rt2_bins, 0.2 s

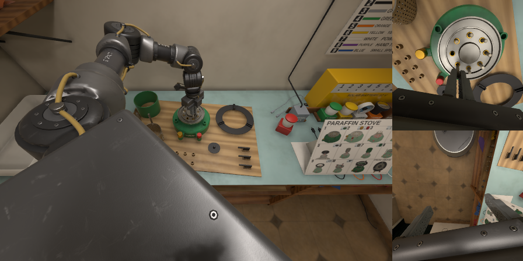R 375 -274 444, 0 0 -100, 48 88 0, 110. L 485 433 164, 0 0 -100, 100 1 0, 6. Base. Head 43 56. Camera 102 49 780, 41 39 -83, 69 -73 0

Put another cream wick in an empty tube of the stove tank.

0 128 128 128 128 128 128 0 128 129 124 128 128 128 254 128 128 128 128 128
